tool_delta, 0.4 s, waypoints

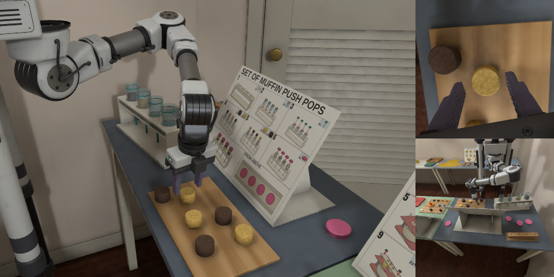R -51 495 723, -12 98 17, 82 0 57, 53. Base. Camera 550, 0 45 89, 100 0 0

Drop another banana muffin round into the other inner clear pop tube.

R495502525500500500494 B500500500
